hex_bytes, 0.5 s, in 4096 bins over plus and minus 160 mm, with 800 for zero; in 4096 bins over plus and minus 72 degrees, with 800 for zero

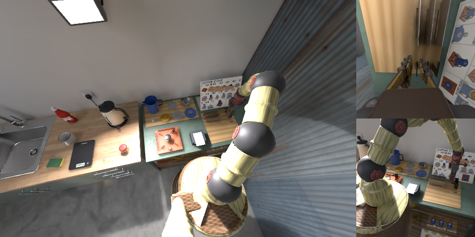R 459 919 585, -1 100 -1, -30 0 95, 20. Base. Camera 1896, 0 87 50, 100 0 0

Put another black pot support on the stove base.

53A7FF848802804876D93800800800
